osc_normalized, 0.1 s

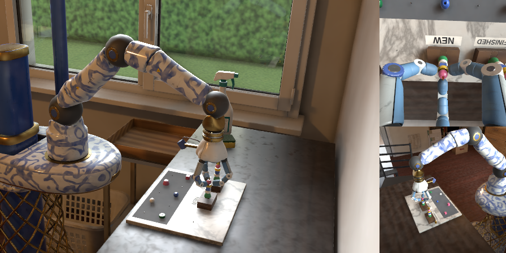R 603 -75 79, 0 0 -100, 43 90 0, 22, tips 0 -19 132, 16 9 132, -16 9 132. Base. Camera 912 -1183 731, -30 88 -38, 94 35 6

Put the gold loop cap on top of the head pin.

[-0.003, 0.006, 0.069, 0.000, 0.000, 0.000, 0.50, 0.000, -0.035, 0.006, 0.031, 0.017, 0.000, -0.029, 0.017, 0.000, 0.000, 0.000, 0.000]
